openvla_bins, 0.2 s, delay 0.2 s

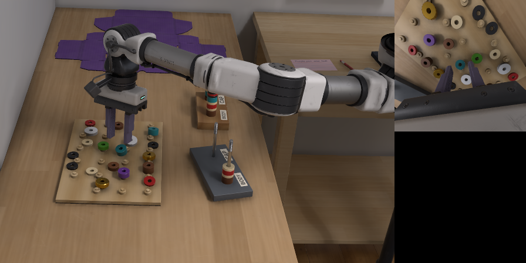R -178 8 1498, -8 90 42, -89 -26 38, 35. Base. Camera 866, 6 -85 -52

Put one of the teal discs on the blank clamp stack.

128 135 132 127 128 128 81 128 128 128
